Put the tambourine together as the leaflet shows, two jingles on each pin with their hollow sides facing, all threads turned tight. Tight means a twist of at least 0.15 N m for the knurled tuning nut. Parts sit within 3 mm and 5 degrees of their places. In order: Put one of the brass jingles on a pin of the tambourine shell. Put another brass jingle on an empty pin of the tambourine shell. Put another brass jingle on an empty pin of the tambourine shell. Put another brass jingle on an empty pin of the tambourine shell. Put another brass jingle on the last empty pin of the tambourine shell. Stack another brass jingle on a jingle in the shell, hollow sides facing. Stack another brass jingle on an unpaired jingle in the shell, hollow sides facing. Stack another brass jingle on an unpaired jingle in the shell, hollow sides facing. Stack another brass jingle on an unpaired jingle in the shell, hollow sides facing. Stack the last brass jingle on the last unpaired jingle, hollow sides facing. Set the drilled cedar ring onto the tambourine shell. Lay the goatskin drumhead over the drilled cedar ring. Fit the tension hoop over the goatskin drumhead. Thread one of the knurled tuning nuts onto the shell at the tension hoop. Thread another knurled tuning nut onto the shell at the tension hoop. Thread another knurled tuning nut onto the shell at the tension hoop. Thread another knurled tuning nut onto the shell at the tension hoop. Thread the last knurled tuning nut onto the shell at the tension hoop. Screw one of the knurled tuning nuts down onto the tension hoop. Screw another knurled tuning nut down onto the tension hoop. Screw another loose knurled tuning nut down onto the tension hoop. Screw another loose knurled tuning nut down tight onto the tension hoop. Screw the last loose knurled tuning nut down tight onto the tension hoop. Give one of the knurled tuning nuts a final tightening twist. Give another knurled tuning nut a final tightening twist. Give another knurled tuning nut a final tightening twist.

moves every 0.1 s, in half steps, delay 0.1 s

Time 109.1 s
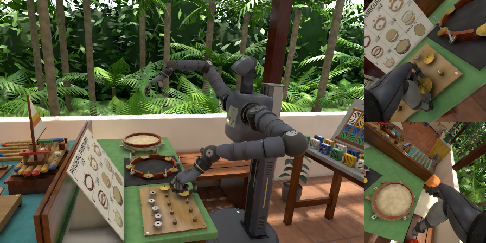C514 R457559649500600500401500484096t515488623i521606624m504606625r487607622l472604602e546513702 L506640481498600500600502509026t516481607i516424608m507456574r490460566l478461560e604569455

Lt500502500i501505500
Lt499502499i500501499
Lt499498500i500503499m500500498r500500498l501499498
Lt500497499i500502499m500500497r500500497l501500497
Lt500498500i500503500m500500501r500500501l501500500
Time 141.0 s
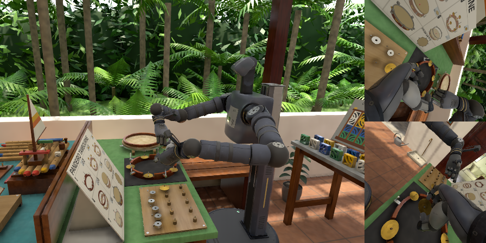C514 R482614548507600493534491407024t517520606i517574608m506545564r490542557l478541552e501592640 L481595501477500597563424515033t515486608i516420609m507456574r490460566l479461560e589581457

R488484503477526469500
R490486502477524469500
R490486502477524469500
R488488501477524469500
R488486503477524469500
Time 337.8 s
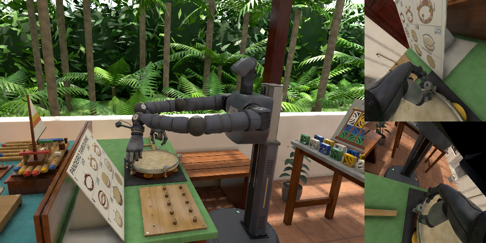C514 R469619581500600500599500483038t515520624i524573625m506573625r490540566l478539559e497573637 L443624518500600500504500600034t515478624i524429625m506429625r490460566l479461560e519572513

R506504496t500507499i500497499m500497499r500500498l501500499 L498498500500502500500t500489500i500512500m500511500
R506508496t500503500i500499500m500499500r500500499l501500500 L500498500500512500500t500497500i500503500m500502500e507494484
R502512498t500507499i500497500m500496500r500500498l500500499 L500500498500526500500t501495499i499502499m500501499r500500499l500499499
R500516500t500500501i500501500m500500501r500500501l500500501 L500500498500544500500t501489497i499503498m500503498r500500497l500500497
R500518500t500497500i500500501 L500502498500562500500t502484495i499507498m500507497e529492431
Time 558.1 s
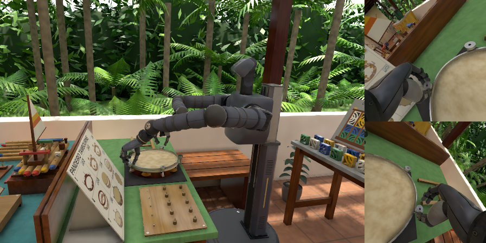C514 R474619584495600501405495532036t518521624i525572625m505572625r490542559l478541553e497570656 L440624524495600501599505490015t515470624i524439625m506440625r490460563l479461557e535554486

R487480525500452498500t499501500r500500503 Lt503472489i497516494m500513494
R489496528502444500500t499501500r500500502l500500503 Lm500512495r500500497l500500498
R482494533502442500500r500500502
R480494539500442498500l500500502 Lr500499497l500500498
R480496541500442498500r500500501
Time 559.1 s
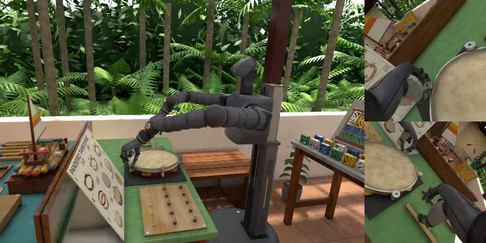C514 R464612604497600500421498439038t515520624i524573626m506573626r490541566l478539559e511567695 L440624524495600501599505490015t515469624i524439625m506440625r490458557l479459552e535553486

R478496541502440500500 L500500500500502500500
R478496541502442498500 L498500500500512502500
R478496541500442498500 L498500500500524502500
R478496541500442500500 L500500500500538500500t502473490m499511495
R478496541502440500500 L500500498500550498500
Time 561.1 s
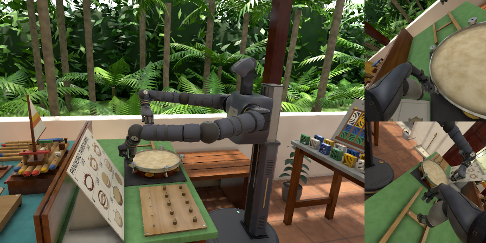C514 R450609630500600500536500407038t515520624i524573626m506573626r490541566l478539559e506571688 L440624524497600505556506417000t513453619i522451623m506445624r490457556l478458551e530572490

L494490500t501521505i502485502m500488501r500504505l501502507
L498484500t501524505i501483502m500485501r500501505l500501504
L502484498498496500500t501524503i500486501m500488501r500500503
L504486496498488500500t502521502r500500502l500500502
L506490498500476500500t502515500r500500502
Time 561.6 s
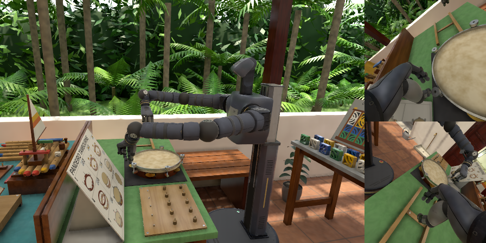C514 R450609631500600500536500407038t515520624i524573626m506573626r490541566l478539559e506571688 L439622524497600504557505418026t514472624i524432625m506431625r490459562l478460556e529570491

Re500502500 L508494500502464500500t500501500r500500502e528474463
L510498500500454500500t500495500r500500502l500500501
L510498500500448500500t499494500r500500502
L512500501500448500500t500496500l501500501
L510500500500452500500
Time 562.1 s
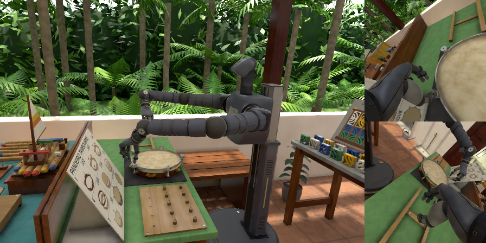C514 R450609630500600500536500407038t515520624i524573626m506573626r490541566l478539559e506571687 L441620524496600503582505443036t515480624i524429625m506429625r490460565l478460559e536563483

L508498500500460500500t500499500l500501501e506458500
L506498500500470500500e504464504
L504502500502482500500
L502508500
L500514500500498500500
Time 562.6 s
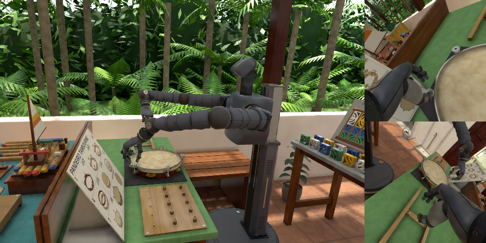C514 R450609630500600500536500407038t515520624i524573626m506573626r490541566l478539559e506571687 L443620524495600502596505472034t515478624i524429625m506429625r490459566l478461560e538554482

L500516500l501500500
L500514502
L500518500
L500518500
hold
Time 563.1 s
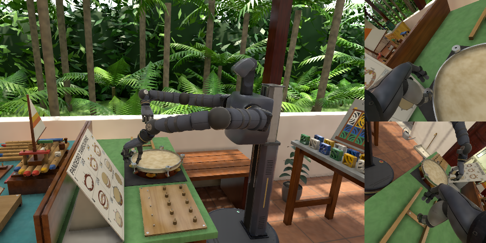C514 R451609630500600500536500407038t515520624i524573626m506573626r490541566l478539559e506571687 L443622524495600502596506473034t514478624i524429625m506429625r490459566l479461560e538555482

Lt501500501
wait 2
L500506498t502501501i500499500m500499500
L500496498
L500488496t502502501
L504484496
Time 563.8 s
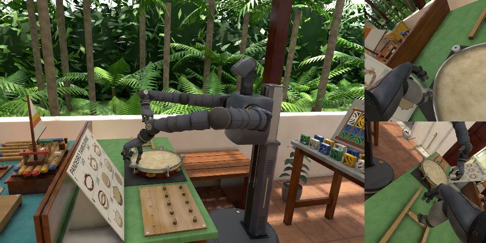C514 R450609630500600500536500407038t515520624i524573626m506573626r490541566l478539559e506571687 L443622524495600501596505473035t515478625i524428625m506428625r490459566l479461560e538555482

L508488492500488502500t500501500e508480496
L511494486500478500500t499500499e508474498
L511500488500484500500e508484496
L508506490e506498494
L504510494e502500498
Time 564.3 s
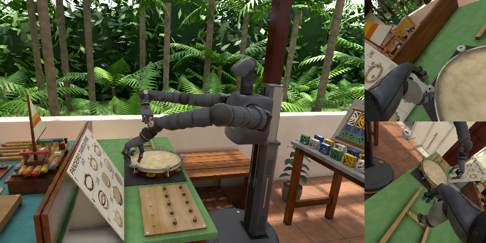C514 R450609630500600500536500407038t515520624i524573626m506573626r490541566l478539559e506571687 L445620521495600501598505483036t515479624i524428625m506428625r490459566l479461560e540551480

L500512498e498506500
L500514500e498508500
L500516500e498508500
L500512500e498502502
L500508500
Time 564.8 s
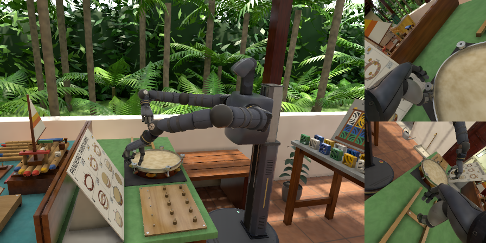C514 R450609630500600500536500407038t515520624i524573626m506573626r490541566l478539559e506571687 L446623521495600501598505483036t515479624i524428625m506428625r490459566l479461560e540552480

hold
hold
hold
Lt500492500i500508500m500508500
L502502500t500488500i500512500m500512500
Lt500489500i500512500m500512500
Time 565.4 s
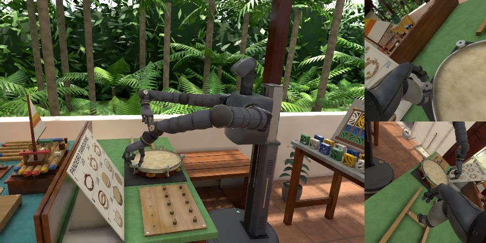C514 R450609630500600500536500407038t515520624i524573626m506573626r490541566l478539559e506571687 L446624521495600501598505483033t515478624i524430625m506430625r490459566l479461560e540552481

Lt500490500i500506500m500505500
Lt500496499i499503499m500503499
Lt501485495i498507497m500508496r500500498l500500498
Lt503475490i498512495m499513494r500500497
Lt503473489i498513495m499513493r500500497l501500497
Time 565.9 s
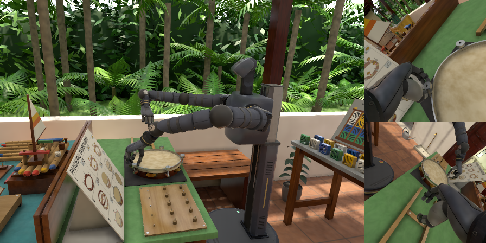C514 R450609630500600500536500407038t515520624i524573626m506573626r490541566l478539559e506571687 L446624521495600501598505483017t515470625i524439625m506438626r490459565l479461559e540552481

Lt503471488i498515495m499516493r500500497
Lr500500497l501499497
Lr500500497
Li496515494r500500497l500500498
Lt502473489m501514494r500500497l500500498
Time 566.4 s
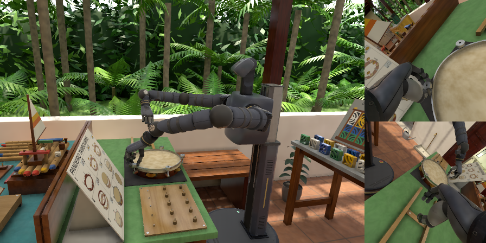C514 R450609630500600500536500407038t515520624i524573626m506573626r490541566l478539559e506571687 L446624521495600501598505483014t516468624i525440625m505439625r490460560l479460555e540552481

hold
L500500500500506500500t502474490i497515495m500513494r500499498l500499498
L500500500500516500500
L500502500500528500500t501475490i498514495m500512494r499499499l500499499
L500502500500538500500
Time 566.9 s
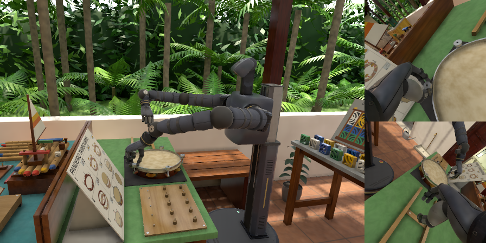C514 R450609630500600500536500407038t515520624i524573626m506573626r490541566l478539559e506571687 L446624521495600501597505475015t517469624i524439626m505440625r491459557l479460552e540553480

L500502502500544500500t499476491m500511495r499499499l500499499
L502502502500546500500
L502502502500544500500i497513495r500498499
L502502502500544500500t496476491
L502500502500540500500
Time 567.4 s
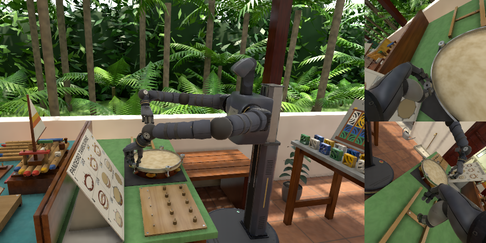C514 R450609630500600500536500407038t515520624i524573626m506573626r490541566l478539559e506571687 L446624521496600503580505440014t520469624i524439626m505440625r490457556l478458551e540563478

L500500500500536500500t494475490i497514494
L500500500500526500500
hold
Lt493473489i498514495m501512494
Lt492473489m501513494
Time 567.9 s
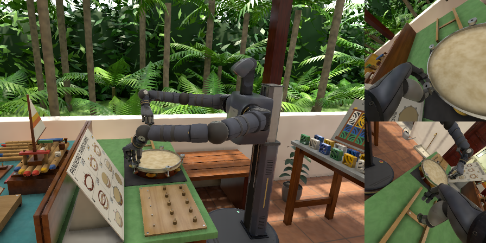C514 R450609630500600500536500407038t515520624i524573626m506573626r490541566l478539559e506571687 L446624521497600504565505424013t520468624i524440625m505440625r490457556l478458551e537569481

Lt492473488
Lt496486495i498507497m500507497
Lt499500500i499500500m499500500
Lt500502500i499498500m499499500
Lt499503500i500498500m500497500
Lt499503500i500497500m500496500
Lt497507500i500492500m501491500r500501502l500501501
Lt496507500i500491500r500504504l501503503
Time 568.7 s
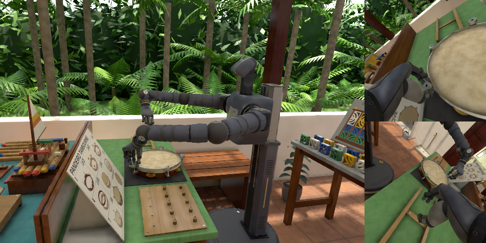C514 R450609630500600500536500407038t515520624i524573626m506573626r490541566l478539559e506571687 L446624521497600504564505424024t520474624i524435625m505434625r490457556l478459551e537569481

Lt496504500i500494500m501495500r500501505l501502505
Lt497501500r500501503
Lt498500500r500500502l500500502
Lm501500500r500500502l500500502
Lt499500500r500500502
Lr500500502l500500502
Lr500500502
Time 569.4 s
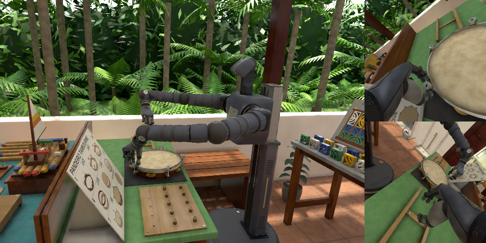C514 R450609630500600500536500407038t515520624i524573626m506573626r490541566l478539559e506571687 L446624521497600504564505424034t515478624i524429625m506429625r490459563l478461558e537569481

Lr500500502l501500502
Lr500500502
hold
L500500500500494500500
L500500500500482500500e511484488
L500500498500464500500
L500500500498444500500e517448487
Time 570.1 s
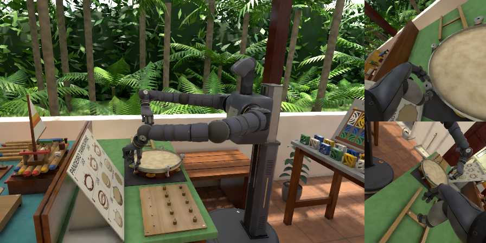C514 R450609630500600500536500407038t515520624i524573626m506573626r490541566l478539559e506571687 L446624521497600504572505430034t515478624i524429625m507429625r490459566l479461559e538568480

L500500502498436500500e510428498
L500498502500438500500
L500498502502442500500
L500500500502454502500e498472510
L500500502502466500500e498498504
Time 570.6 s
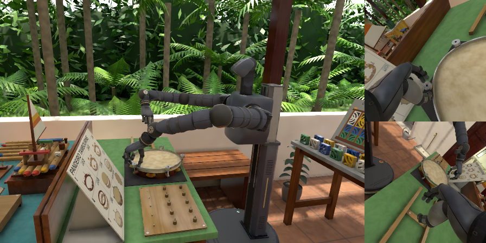C514 R450609630500600500536500407038t515520624i524573626m506573626r490541566l478539559e506571687 L446624520495600501597505478034t512478624i524429625m507429625r490459566l479461559e540552481

L502500502500480498500t504500501
L500500504500492500500
L500500506t506501501
hold
Lt507501500
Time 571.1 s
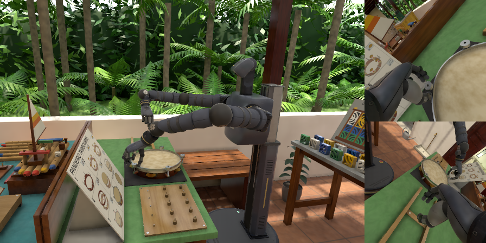C514 R450609630500600500536500407038t515520624i524573626m506573626r490541566l478539559e506571687 L445624520494600500599506489033t512477624i524429625m507429625r490459566l479461559e539551481

Lt508501500
Lt506495500i500504500m500504500
L502500508t504488500i500512500m500512500
L504500510t503488500i500512500m500512500
Lt503498500i499502500m500501500
Lt504490497i498503498m499501498r500500499l500500499
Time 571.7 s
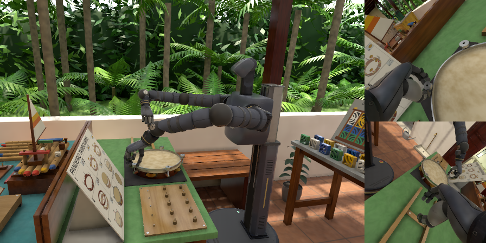C514 R450609630500600500536500407038t515520624i524573626m506573626r490541566l478539559e506571687 L446624521494600500599506489018t512470625i524437626m507438626r490459566l479461559e539551481

Lt506480492i498508496m499507495r500500497l500500497
Lt507473489i498512495m499511494
Lt506476490i498513495r500500497l501500497
L500498504502502498500t505478492i498514496m500511496r500500497
L500498504500512500500t506475490i498516495m500512495l501499498
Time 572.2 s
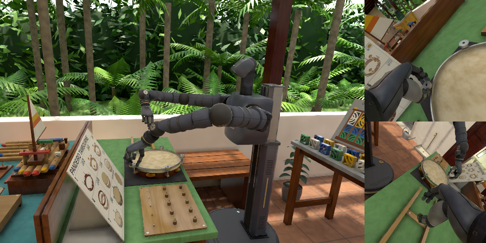C514 R450609630500600500536500407038t515520624i524573626m506573626r490541566l478539559e506571687 L446625521495600500599505489015t512467623i524436625m505438624r490459562l479461556e539551481

L500498504500524500500r500500497l500499498
L500500502500538500500i497514495l500500498
L502500500500548498500r500499497l500500498
L502500502500550498500t502477491i498513495m500509496l500499498
L502500502502550500500t500476491i498516495m501510496
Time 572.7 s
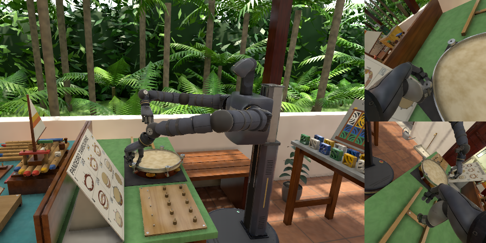C514 R450609630500600500536500407038t515520624i524573626m506573626r490541566l478539559e506571687 L446625521496600502591505459015t517467623i523436625m505440624r490459558l479460553e540557479

L502500502502550500500t498475490i498517494r499499498
L504500502500550500500t495475490l500499499
L504500504500544500500r500499499
L504500504500536500500t498475490i496520493
L504500504500522500500
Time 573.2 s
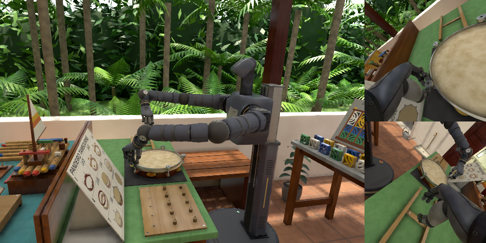C514 R450609630500600500536500407038t515520624i524573626m506573626r490541566l478539559e506571687 L445625521496600504567506426011t514465623i524435626m506444623r490458556l478458551e538568480

hold
L504498500t508481493i498521492m500502500
hold
Lt508484494i497519493m499505498
Lt509483494i496512497m499506498
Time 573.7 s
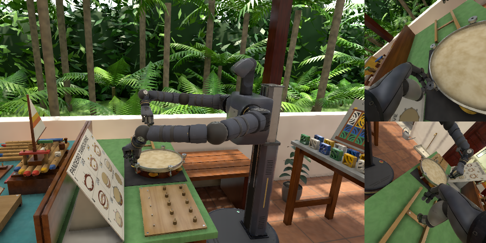C514 R450609630500600500536500407038t515520624i524573626m506573626r490541566l478539559e506571687 L446625521496600505562506421000t511455620i524449622m507445623r490457556l478458551e537570482

Lt505492497i499500501m499506498
R502500496500502500500 Lt505493498i500499501m500505499
R509502486500512500500 Lt504501500i501495501m500499499r500501502l500501501
R515504473500526500500e513496525 Lt503515503i502486502m500490501r500502506l501501503
R526506455500542500500 Lt502524504i502481502m500485501r500503507l501502507
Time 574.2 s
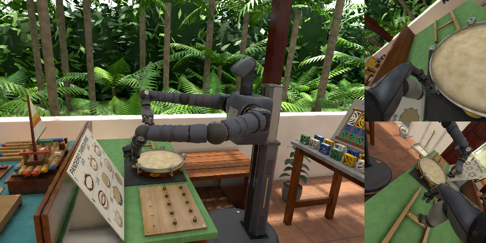C514 R451610628500600500530500405038t515520624i524573626m506573626r490541566l478539559e507571689 L446624521497600504562506421000t513454620i523446623m506443624r490458557l478459551e537570482

R535506440500556500500 Lt502525504i500485501r500501507
R539510432500564500500 Lt502522503m500493501
R539510430500566500500 Lt502517501r500500502l500500502
R539510430500566500500 Lt502511500r500500501l500500502
R539508432498564500500
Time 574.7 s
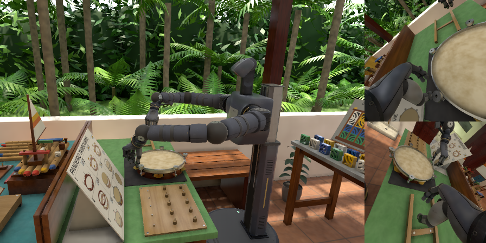C514 R461612612500600501476501403038t515520624i524573626m506573626r490541566l478539559e512570697 L446624522497600504562506421035t515479624i524429625m506429625r490460565l479461559e536569482

R541508432498564500500 L502502500500492500500t501508501e504488494
R541510430500564500500e476496467 L504502500500480500500t501506502
R539508430500564500500 L508502502500466500500
R537508434498564500500 L510502504500454500500t503502501
R529506445498556502500 L512502511500446498500t506502501
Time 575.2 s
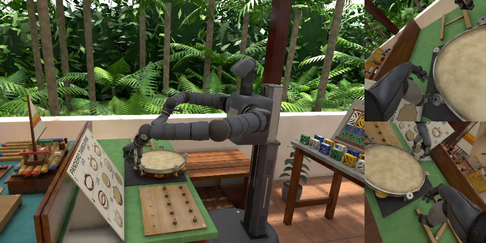C514 R471615593501600501426501433038t515520624i524573626m506573626r490541566l478539559e508568690 L446624522496600503575505434039t511483625i523429625m506429625r490460566l479461560e538566480

R522506461500544502500 L511500513502446500500t507501500
R515512477500526500500 L509500512502458502500t507500500e504448504
R509518488 L506500506500470502500t504499500
R502514494 L502498504500484500500t502497500
R500506500 Lt503497500
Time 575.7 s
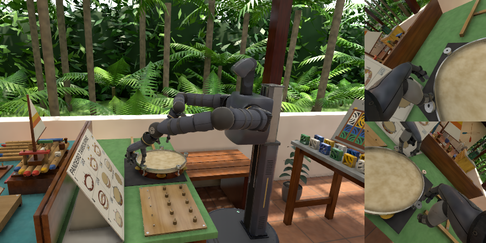C514 R476618585500600500410500455038t515520624i524573626m506573626r490541566l478539559e502569677 L448625523495600501594505466038t515482625i523429625m506429625r490460566l479461560e541554479

Lt503496500
hold
Lt504497500
Lt503498499
R500500500
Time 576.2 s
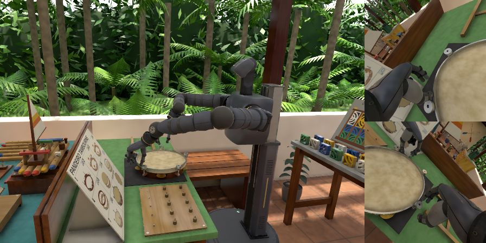C514 R476619585500600500411500455038t515520624i524573626m506573626r490541566l478539559e502569677 L448624523495600502594505467033t515477625i523429625m506429625r490460566l479461560e541553479

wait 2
Lt502501501
hold
R500500500t500502500i500498500m500498500 L500496502t502502501
R498502496498498502500t500506499i500496499m500496499r500500499l501500499 L500490502
R496504494498494504500t500501500i500498500m500499500r500500501l501500500 L502484502t501503500
R496506494498494504500 L502478500t498501500
R496504494498494504500i500501500l500500501 L502476496500498500500
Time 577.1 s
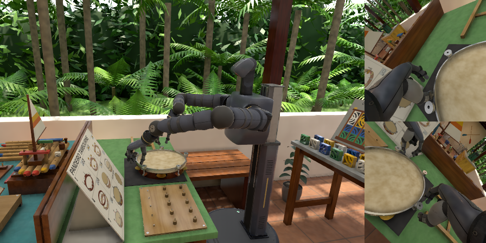C514 R475619584498600499412498453032t515523624i524571625m506571625r490541566l479539559e502570677 L448622524495600502594505467035t517478625i523429625m506429625r490460566l479461560e541552479

R496504494498494504500 L508482492500496500500
R496508496498494504500 L517488489500492500500
R498512498 L529494483500486500500
R500516498 L535498478500482500500
R502516498 L537502476500482500500e531498475
